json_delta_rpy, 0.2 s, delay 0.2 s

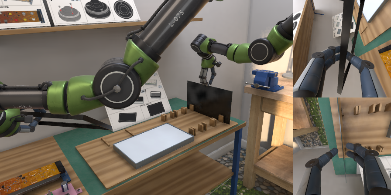R 674 -158 211, 0 0 -100, -23 97 0, 19, tips 0 -19 146, 12 18 147, -12 18 146. L 413 680 300, 77 -58 -25, -20 15 -97, 0, tips 0 8 144, 12 -6 146, -12 -6 146. Base. Camera -316 576 556, 89 -32 -33, -36 -93 -6

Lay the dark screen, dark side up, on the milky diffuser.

{"right": {"position": {"x": -0.4, "y": 0.1, "z": -5.6}, "grip": 0.04, "thumb": {"thumb_x": 0.0, "thumb_y": 2.8, "thumb_z": 0.0}, "index": {"index_x": 0.0, "index_y": -2.6, "index_z": 0.1}, "middle": {"middle_x": 0.0, "middle_y": -2.5, "middle_z": 0.1}}}
